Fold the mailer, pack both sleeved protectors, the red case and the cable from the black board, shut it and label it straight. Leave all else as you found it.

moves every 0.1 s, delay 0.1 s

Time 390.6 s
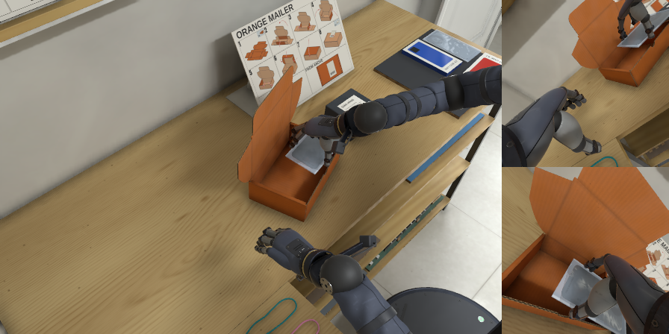C549 R537721454492599506418490556087t515498625i524600626m506599625r490543556l478542551e629694483 L519719378485597519561525424084t515503624i521404625m504404625r487403622l472404607e586690285

R474523482499492499500t499519501e485499484
R480530491498494499500e491501486
R488534498498497497500e496503489
R494534502498499497500e499505491
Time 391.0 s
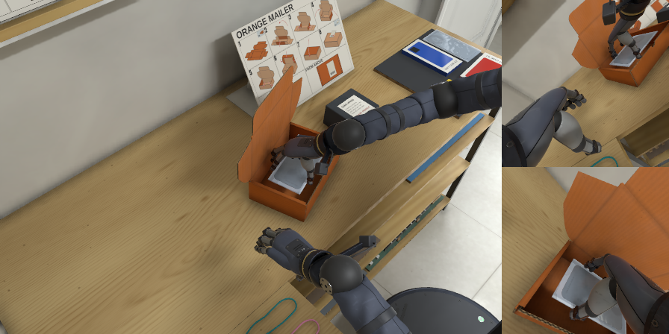C549 R526732446494600503412494546087t514498625i524600626m506600625r490543556l478542551e621693475 L519719378485597519561525424084t515503624i521404625m504404625r487403622l472404607e586690285

R497526502498500498500e501505495
R499515501
R500510501499500499500
R500508502
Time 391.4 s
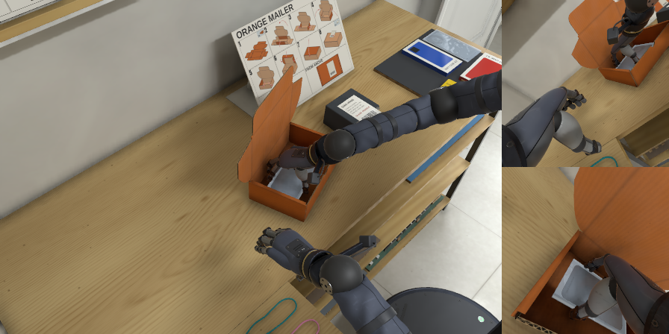C549 R525742446498600501411497546087t514498625i524600626m506600625r490543556l478542551e620694472 L519719378485597519561525424084t515503624i521404625m504404625r487403622l472404607e586690285

R500505501
hold
hold
R500501500e502504495
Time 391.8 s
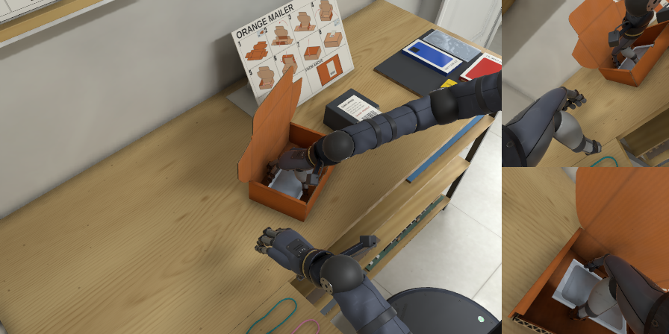C549 R525744447498600501411498546087t514498625i524600626m506599625r490543556l478542551e620695472 L519719378485597519561525424084t515503624i521404625m504404625r487403622l472404607e586690285

Rt501519502e505511486
Re508516480
Re508518477
Re508517475
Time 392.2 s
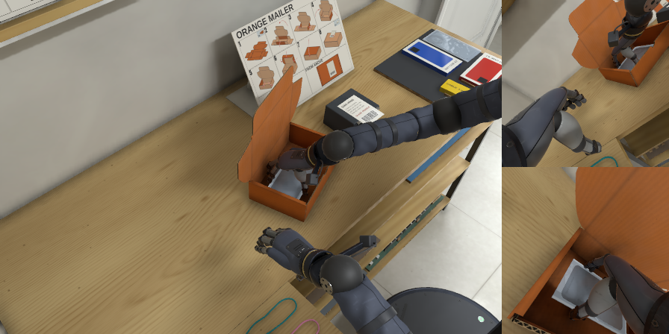C549 R525744447499600500411499546087t514497625i524600626m506599625r490543556l478542551e622698467 L519719378485597519561525424084t515503624i521404625m504404625r487403622l472404607e587690285

Re507514473
Rt502519501i499493502e506512472
Re505510475
hold
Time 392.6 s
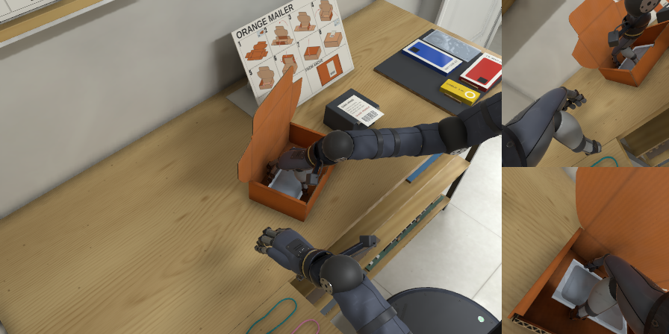C549 R525744447499600500411499546087t514497625i524600626m506599625r490543556l478542551e626705456 L519719378485597519561525424084t515503624i521404625m504404625r487403622l472404607e586690285

hold
R500501501
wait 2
R500501500500501500500t501511502i500496501m500493501
Rt500501500i500499500m500499500
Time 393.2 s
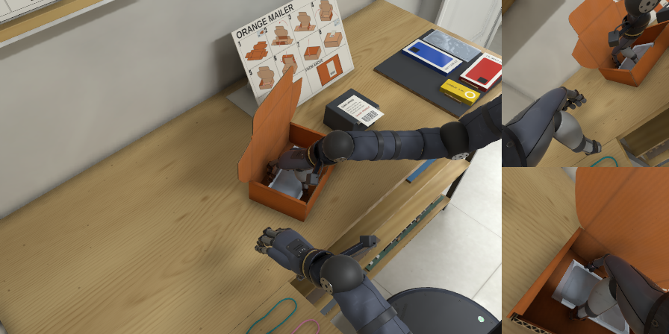C549 R525744447499600501411498546087t515497625i523600626m506599625r490543556l478542551e626706453 L519719378485597519561525424084t515503624i521404625m504404625r487403622l472404607e586690285

R500501500500500500500t500499500i500501500m500501500
Rt500498500i500502499m500503500
Rt500498500m500505500
Rt500495499i500503499m500508500r500499502l500499501
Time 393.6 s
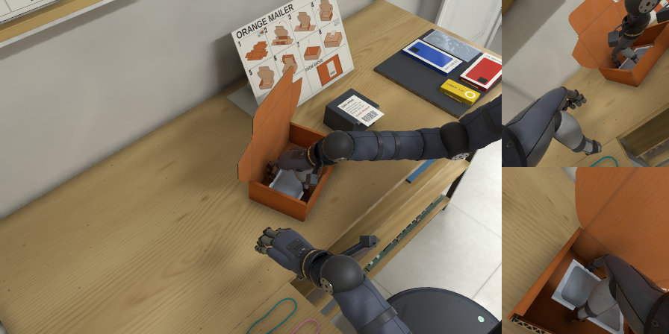C549 R525744447499600501412498547091t514494624i523600626m506599625r490543556l478542551e626706453 L519719378485597519561525424084t515503624i521404625m504404625r487403622l472404607e587690285

Rt501495499i500506498m500508500r500498504l500498504
Rt501495499i500508498m500506500r500499503l501497504
Rr500499506l501499505
Rt500499500i501504499
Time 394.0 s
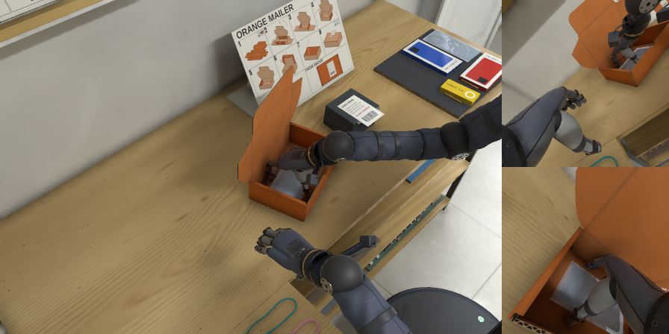C549 R525744447499600501412498547096t515488623i523602626m506607625r490541559l478540554e626706453 L519719378485597519561525424084t515503624i521404625m504404625r487403622l472404607e587690285

R500494500500500501500r500500504l500500503
R501480499501500502500r500500502e499496512
R502466499502500503500m500498500r500500502l500500502e497495515
R503454500502500504500e496495512
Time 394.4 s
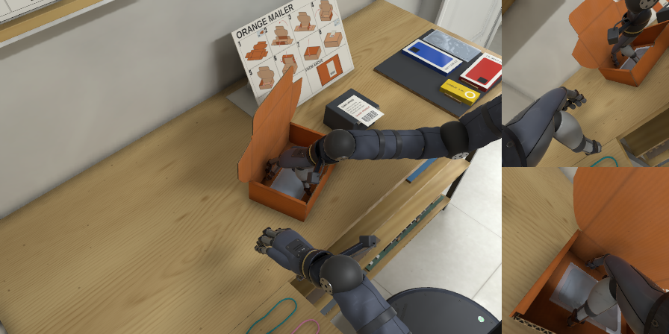C549 R525740446497600501412497547096t515488623i524605625m506609625r490541564l478539558e626705455 L519719378485597519561525424084t515503624i521404625m504404625r487403622l472404607e586690285

R512455505502500504500m500498500r500499501e501495521
R526467516502500503500e515501526
R536483527e528508524
R537493537
